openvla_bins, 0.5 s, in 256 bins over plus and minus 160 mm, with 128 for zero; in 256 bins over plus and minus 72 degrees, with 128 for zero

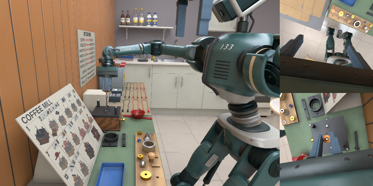R -179 -21 1018, -2 98 -20, -100 -2 -2, 19. L 112 -140 429, -3 96 26, -16 -27 95, 110. Base. Camera 1224, 3 -96 -26

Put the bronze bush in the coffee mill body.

127 169 139 128 128 128 0 128 128 128 128 128 128 255 128 128 128
